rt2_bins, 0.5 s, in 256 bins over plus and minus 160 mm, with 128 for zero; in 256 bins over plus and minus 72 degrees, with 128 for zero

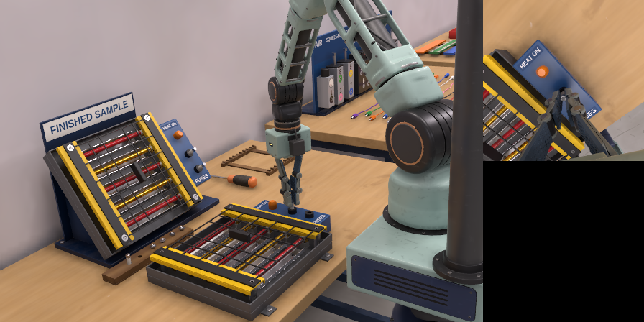R 458 -207 88, 0 0 -100, -44 -90 0, 9. Base. Camera -316 909 714, 60 -72 -36, -79 -61 -8

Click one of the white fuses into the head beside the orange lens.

0 128 128 129 128 128 128 221 128 128 128
